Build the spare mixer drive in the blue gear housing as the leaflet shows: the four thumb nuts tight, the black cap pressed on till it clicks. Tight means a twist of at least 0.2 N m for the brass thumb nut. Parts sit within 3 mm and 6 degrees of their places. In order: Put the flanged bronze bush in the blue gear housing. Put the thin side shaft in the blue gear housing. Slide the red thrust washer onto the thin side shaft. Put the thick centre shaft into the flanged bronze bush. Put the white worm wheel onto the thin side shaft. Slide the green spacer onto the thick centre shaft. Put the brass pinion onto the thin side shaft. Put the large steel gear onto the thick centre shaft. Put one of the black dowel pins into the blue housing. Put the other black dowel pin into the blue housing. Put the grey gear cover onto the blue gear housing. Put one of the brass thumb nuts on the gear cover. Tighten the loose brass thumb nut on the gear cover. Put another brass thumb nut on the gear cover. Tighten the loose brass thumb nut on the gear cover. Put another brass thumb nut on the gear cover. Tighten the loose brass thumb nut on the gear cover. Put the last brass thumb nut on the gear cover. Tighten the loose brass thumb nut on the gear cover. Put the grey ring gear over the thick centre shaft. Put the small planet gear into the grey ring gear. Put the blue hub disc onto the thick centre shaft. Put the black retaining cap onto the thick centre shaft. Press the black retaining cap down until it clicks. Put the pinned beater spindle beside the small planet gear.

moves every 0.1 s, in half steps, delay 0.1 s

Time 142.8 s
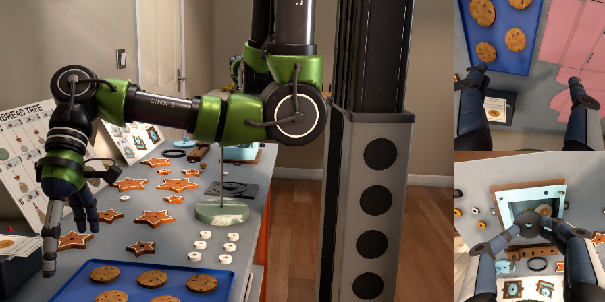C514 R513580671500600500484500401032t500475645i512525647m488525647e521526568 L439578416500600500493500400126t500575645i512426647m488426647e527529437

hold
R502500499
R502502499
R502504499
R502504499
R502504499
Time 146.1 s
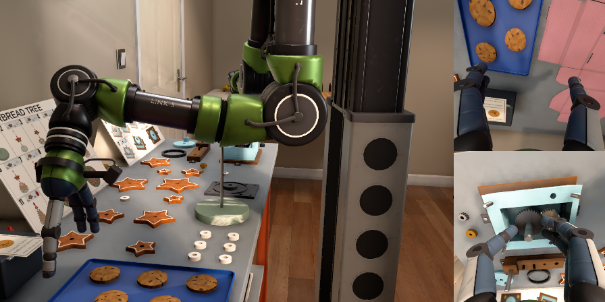C514 R513593672500600500484500401039t500471645i512528647m488527646e521526569 L439579416500600500493500400126t500575645i512426647m488426647e527529437

R502492499
R502486499
R500476497
R502466496
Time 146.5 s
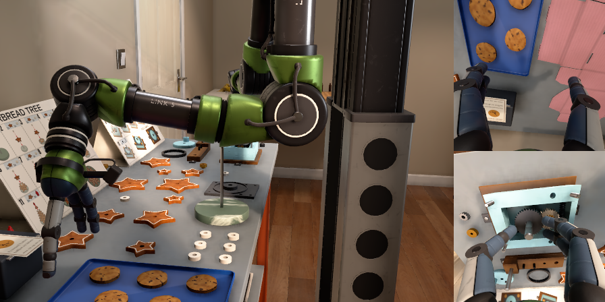C514 R513592672500600500484500401041t500470645i512528647m488529646e521526569 L439579416500600500493500400126t500575645i512426647m488426647e527529437

R502454499
R502450499
R502454499
R502466499
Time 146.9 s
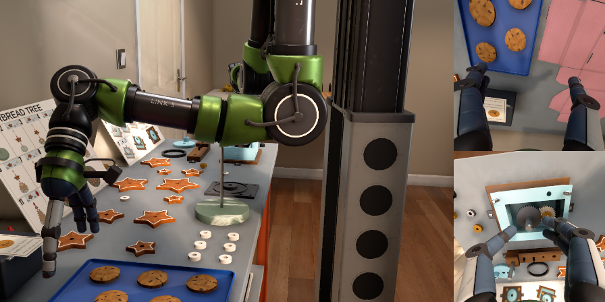C514 R513585672500600500484500401041t500470645i512528647m488529646e521526568 L439579416500600500493500400126t500575645i512426647m488426647e527529437

R503478497
R502486499
hold
hold
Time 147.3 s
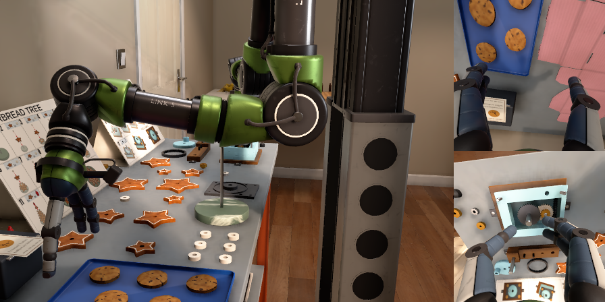C514 R513581671500600500484500401041t500470645i512528647m488529646e521526568 L439579416500600500493500400126t500575645i512426647m488426647e527529437

hold
hold
R493492501500502500500t500508500i500492500m500492500
R480488501500506500500t500512500i500489500m500488500
R457486506500512500500t500505500i500496500m500496500
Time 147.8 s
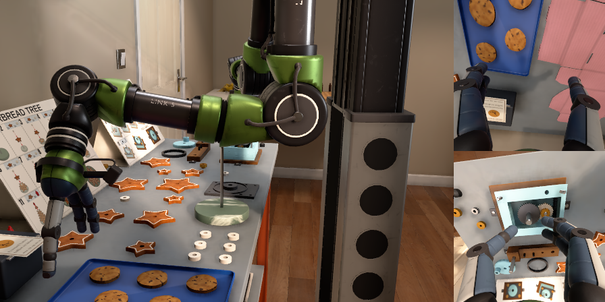C514 R512581672500600500484500401034t500474645i512525647m488526647e521526568 L440578416500600500493500400126t500575645i512426647m488426647e527529437

R435490511500518500500t500506499i500495499m500495499
R411496517500528500500t500503500i500497500m500497500
R391504518500538500500t500506498i500495499m500495499
R377514520500546500500t500512495i500490497m500490497
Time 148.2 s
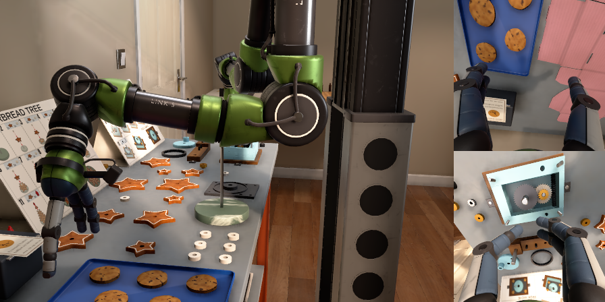C514 R501580674500600500473500404020t500482645i512519646m488519646e518525572 L440578416500600500493500400126t500575645i512426647m488426647e527529437

R371522523500550500500t500501500i500499500m500499500
R377532523501548502500t500505499i500496499m500496499
R390540520501544502500t500494503i500504502m500503502
R418548513501534502500
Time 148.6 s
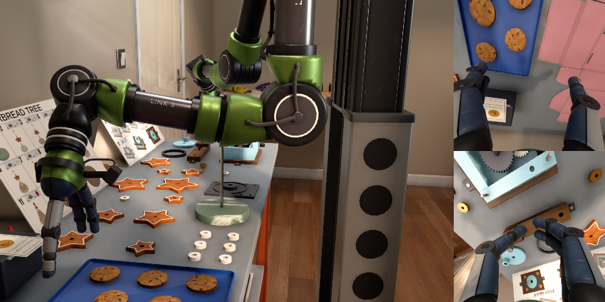C514 R481584677500600499448500414009t500488643i512514645m488514645e509521583 L439579416500600500493500400126t500575645i512426647m488426647e527529437

R446550508500524500500
R473544502
R487534501
R499522498
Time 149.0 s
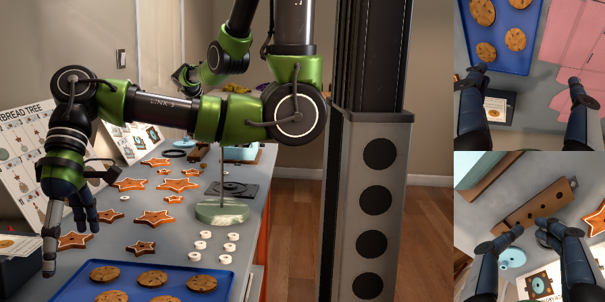C514 R472592679501600499437500422017t500483645i512517647m488516646e500514591 L439578416500600500493500400126t500575645i512426647m488426647e527529437

R502512499
hold
hold
hold
